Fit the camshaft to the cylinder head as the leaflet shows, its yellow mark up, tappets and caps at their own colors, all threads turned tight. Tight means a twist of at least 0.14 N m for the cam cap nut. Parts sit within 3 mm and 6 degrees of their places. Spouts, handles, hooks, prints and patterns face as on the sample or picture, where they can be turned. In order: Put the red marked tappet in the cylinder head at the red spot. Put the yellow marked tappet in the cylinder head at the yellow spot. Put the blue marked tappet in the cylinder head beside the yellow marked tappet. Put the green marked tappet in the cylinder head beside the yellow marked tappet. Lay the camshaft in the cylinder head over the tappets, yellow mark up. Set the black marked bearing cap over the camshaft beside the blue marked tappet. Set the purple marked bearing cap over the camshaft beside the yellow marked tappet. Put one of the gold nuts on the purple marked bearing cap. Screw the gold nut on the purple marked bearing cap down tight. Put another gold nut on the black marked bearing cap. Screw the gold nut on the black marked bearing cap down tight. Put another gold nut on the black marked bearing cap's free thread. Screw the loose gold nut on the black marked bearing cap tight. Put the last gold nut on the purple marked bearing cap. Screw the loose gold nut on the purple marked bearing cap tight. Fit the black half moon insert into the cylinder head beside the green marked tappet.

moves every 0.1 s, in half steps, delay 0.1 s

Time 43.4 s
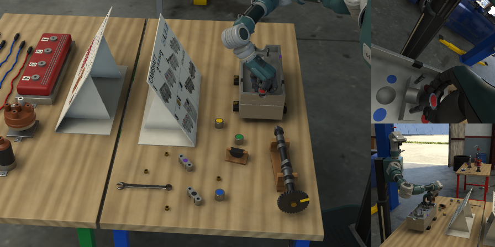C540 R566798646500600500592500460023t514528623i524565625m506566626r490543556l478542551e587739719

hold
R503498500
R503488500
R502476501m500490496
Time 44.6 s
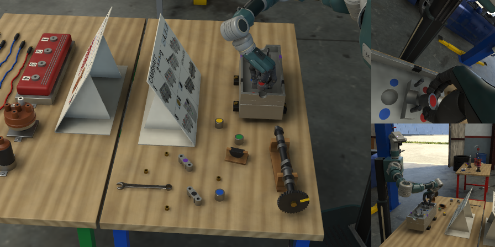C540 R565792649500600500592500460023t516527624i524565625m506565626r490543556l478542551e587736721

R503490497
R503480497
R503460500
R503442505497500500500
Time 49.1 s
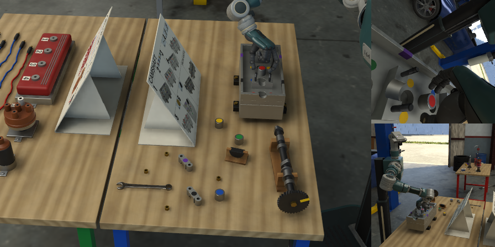C540 R569795677494593465592491461046t515516624i523577625m506578625r490540566l479539560e613720737

R503454497503502500500
R501442496515508497500
R501436493529514493500
R500432490539518490500
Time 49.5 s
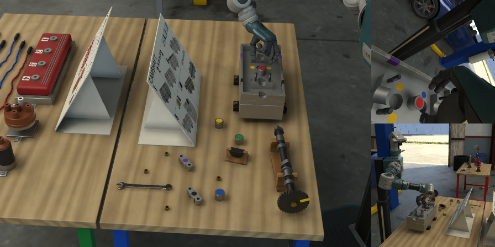C540 R569783677495597475589493456046t515516624i523577625m506578625r490540566l478539560e614718737

R500438490539520490500
R501468493532516492500
R501500496522512495500
R501516498511506496500
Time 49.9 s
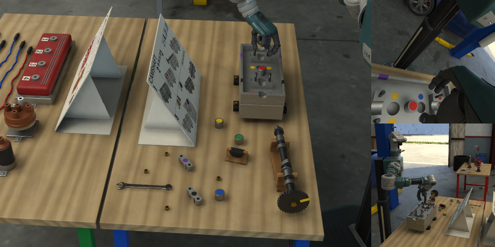C540 R568776677499600498583500445046t515516624i523577625m506578625r490540566l478539560e610720736

R501518498
R503512497
hold
hold
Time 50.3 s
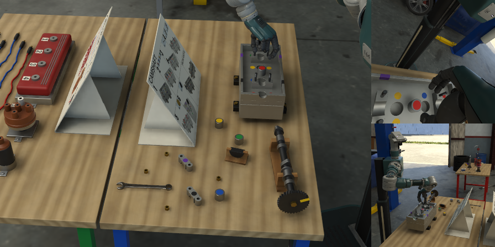C540 R568779677500600500583500444046t515516624i523577625m506578625r490540566l478539560e610721736

R503498500
hold
hold
R501510498
R503522500
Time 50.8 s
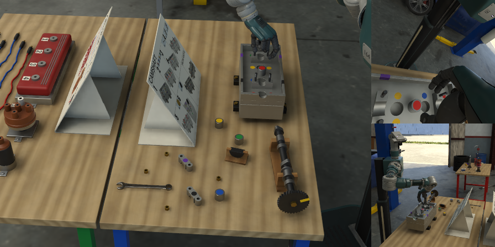C540 R568780677500600500583500444046t515516624i523577625m506578625r490540566l478539560e610721736

R503540500
R503552500
R503552500
R503544500
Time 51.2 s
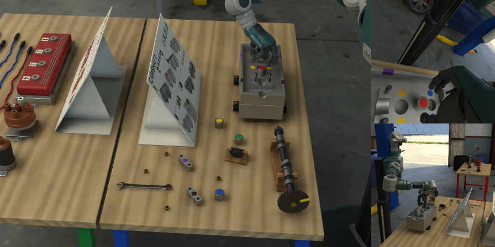C540 R568789677500600500583500444046t515516624i523577625m506578625r490540566l478539560e609723735

R503534497
R503524497
R501512498
hold
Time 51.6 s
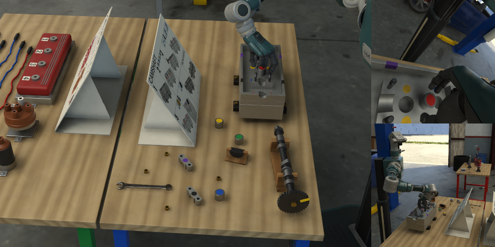C540 R568795677500600500583500444046t515516624i523577625m506578625r490540566l478539560e608725735

hold
Rt500503500i500498500m500498500
Rt500508500i500492500m500492500
Rt500512500i500488500m500489500
Rt500511500i500488500m500488500
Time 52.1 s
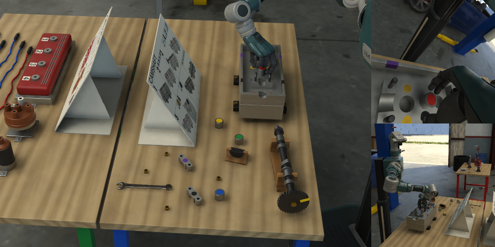C540 R568795677500600499583500444033t515523624i523570625m506571625r490540566l478539560e608725735

Rt500501500i500499500m500499500
Rt500505499i500498499m500498499r500500499l501500499
Rt501513496i499496498m500496497r500500497l501500497
Rt501516496i499493498m500493498
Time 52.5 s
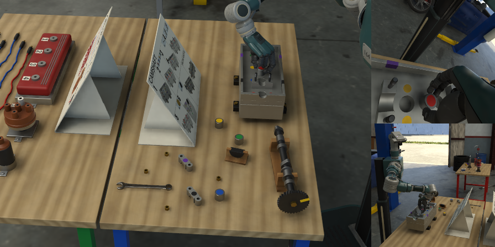C540 R568795677500600500583500444025t515527624i524566625m506567625r490540565l479539559e608725735

Rt501514496i499493498r500500497l501500497
R504498498i499492498m499492498r500500497l501500497
Rt501514496i499491498m499491497
Rr500500497l500500498
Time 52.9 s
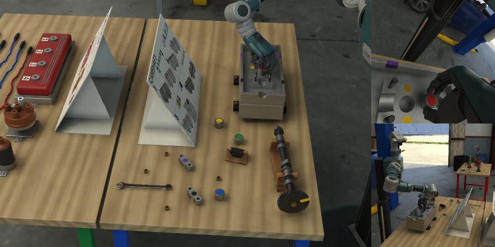C540 R568795677500600500583500444023t515528624i523566625m506566625r490540561l479539555e608725735

Ri499492498r500501497l500500498
hold
R501488498m500493497r500501498l500501498
R501476498
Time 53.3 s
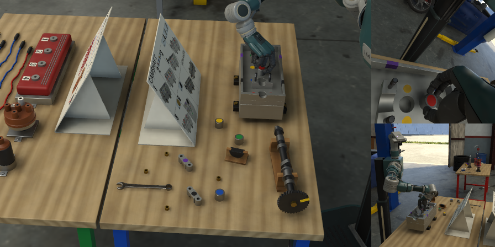C540 R568794677500600500583500444023t515528624i523566625m506566625r490540558l479539553e608725735

R503452497
R505434491r500501499l500501499
R501426464501494498500
R495430434501488498500e454516481
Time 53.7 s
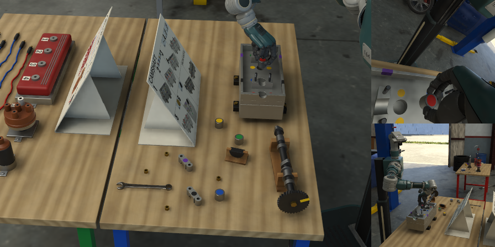C540 R568782675500600500584500445023t515528624i523566625m506566625r490541557l478541552e608723735

R491444407500484500500r499501499l500501499e433526466
R491466397502482501500
R495510405500482500500
R494550425500486500500
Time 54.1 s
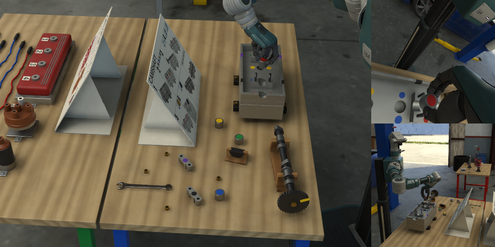C540 R566776655500600500590500456023t515528624i523566625m506566625r490542556l478542551e592730725

R497572459
R501572483
R504554498
R503532500
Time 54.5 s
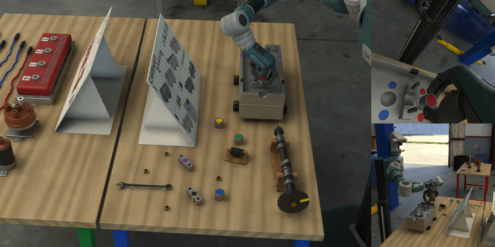C540 R565790649500600500591500459023t515528624i523566625m506566625r490542556l478542551e588737721

R501514498
hold
R503500500500498500500
R503498500
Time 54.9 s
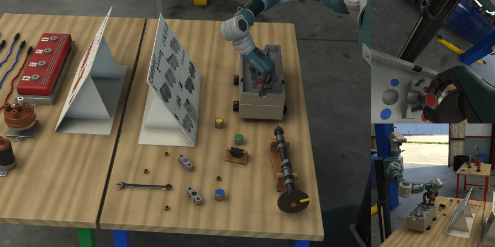C540 R565792649500600500591500459023t515528624i523566625m506566625r490542556l478542551e588737721

hold
R503498497502500501500
R506502489513500506500
R511506480525500510500
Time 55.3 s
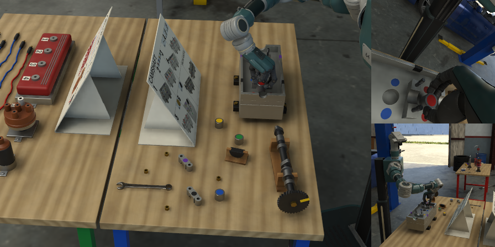C540 R565792649499600504591503459023t515528624i523566625m506566625r490542556l478542551e587738720

R511510478526500509500
R510510482521500506500
R506508489512500504500
R506508492
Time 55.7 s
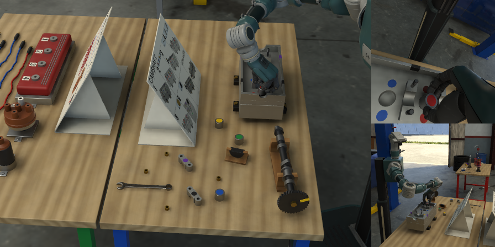C540 R567794646494598519591513461023t515528624i523565625m506566624r490542556l478542551e582740715

R505508494
R505508494
R503506497490502497500
R499508502481502495500
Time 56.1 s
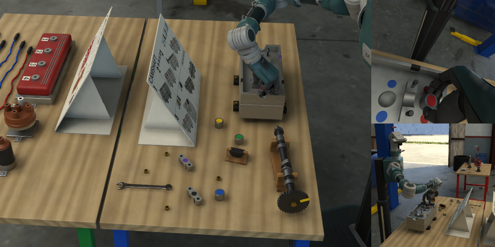C540 R567795646495598517591512460023t515527624i523565625m507565624r490542556l478542551e583740715

R498508506475500493500
R496508507474500491500
R498512506
R502514501493502499500t500513497i499494499m500495499r500501499
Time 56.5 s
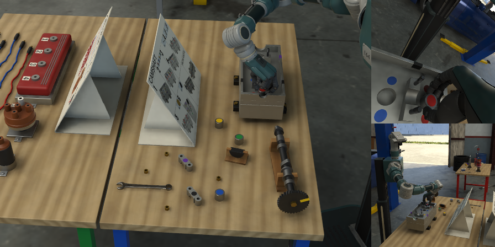C540 R566798647500600501591500459023t515528624i523565625m506566624r490542556l478542551e587740719

R503508500t500510498i499495499m500496499
R503502500500500500500
hold
hold
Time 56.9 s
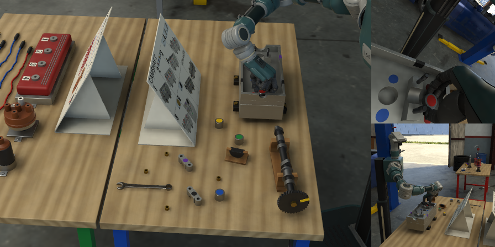C540 R566799647500600500591500459023t515527624i523565625m506566625r490543555l478542551e588740719

Rt500507498i500496499m500496499
R501496498t500502500i500499500m500499500
Rt500499500i500501500m500501500
Rt500499500i500502500m500501500
Rt500498500i500502500m500502500
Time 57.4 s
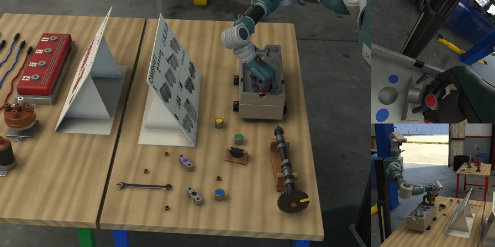C540 R566799647500600500591500459026t514526624i524567625m506567625r490543555l478542551e588740719

Rt500498500i500502500m500503500
Rt500496500i500503500m500504500
Rm500504500
Rm500504500
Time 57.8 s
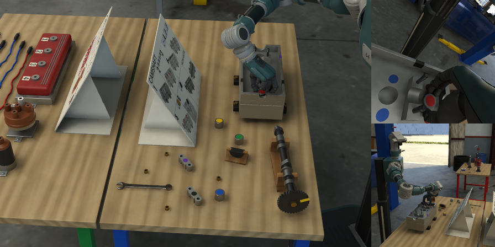C540 R566798647500600500591500459032t514523624i524570625m506570625r490543555l478542551e588740719

hold
R504498498
R504490498
R504476498
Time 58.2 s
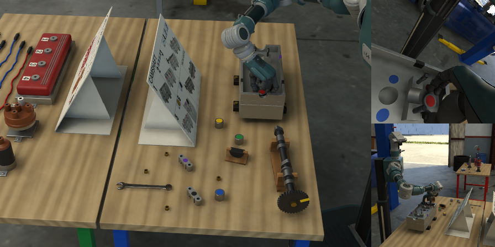C540 R566798647500600500591500459035t514522624i524570625m506573625r490543555l478542551e588740720

R503454497
R497438495500502500500t500498500i500503500m500502500r500499502l500499501
R467440486500508500500t501495500i500506500m500504500r500499504l500499504e480480489
R435450473500516500500i500506500r500498507l501498506
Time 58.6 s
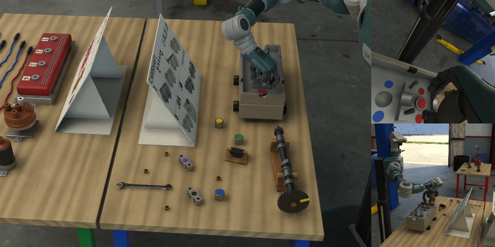C540 R564787646500600500590500457039t514520624i524573625m506575625r490542557l478541552e586737719

R409466462500520500500l500500504
R400480458500524500500t500498500r500500503l500500503
R396496457502524501500r500500502l500500502
R401512460500524503500r500500502
